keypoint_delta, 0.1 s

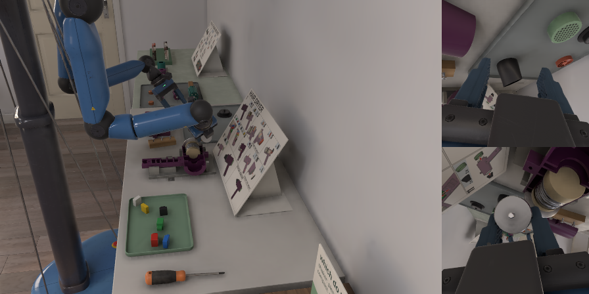R -60 679 1308, -1 72 70, -79 42 -44, 42. L -187 702 1616, 58 80 -17, 70 -37 62, 67. Base. Camera 802, 0 49 87, 100 -1 0

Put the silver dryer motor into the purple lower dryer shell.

R492513439481484513479452543 L500500500 B500500500
